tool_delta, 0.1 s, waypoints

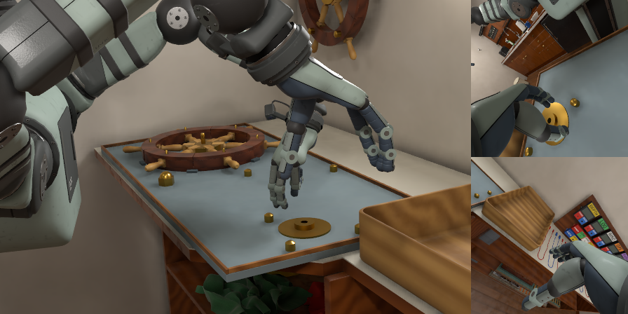R 85 198 658, 0 100 1, 98 0 20, 81, tips 13 -10 103, 18 89 104, 3 90 105, -11 90 102. L 64 378 1087, -1 100 0, 46 0 89, 46, tips 13 -10 104, 20 -68 105, 5 -69 106, -8 -34 55. Base. Camera 438, -2 27 96, 100 7 0

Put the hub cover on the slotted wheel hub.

R500500500 L468483505500504500501t500501500i500501500m500501500r500500499 B500500500
